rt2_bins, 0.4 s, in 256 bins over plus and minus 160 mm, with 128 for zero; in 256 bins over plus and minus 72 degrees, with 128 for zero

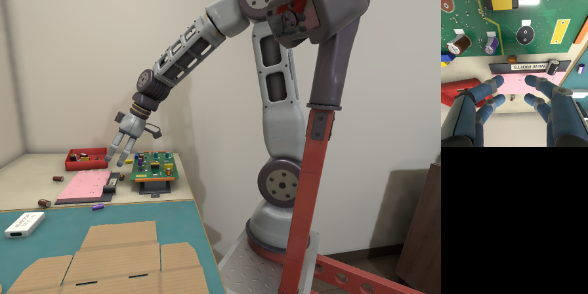R 819 112 880, 33 31 -89, -67 74 1, 34, tips 19 -25 147, 18 25 147, -18 25 147, -18 -25 147. Base. Camera 224 591 1129, 43 -87 -26, -88 -46 8

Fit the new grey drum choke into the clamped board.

0 129 128 114 128 128 127 186 128 128 128 128 128 128 128 128 128 128 128 128 128 128 128
